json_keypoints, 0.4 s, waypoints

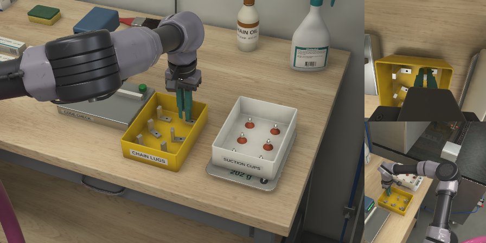R 221 -691 34, 0 1 -100, -70 -71 0, 7. Camera -777 -339 946, 71 -24 -66, -36 -93 -5
{"arm": {"points": [220.9, -691.2, 154.3, 230.5, -680.9, 34.4, 211.5, -700.1, 34.3]}}

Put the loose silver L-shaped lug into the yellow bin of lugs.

{"arm": {"points": [221.5, -690.6, 150.6, 236.3, -675.9, 30.5, 206.0, -706.3, 30.8]}}
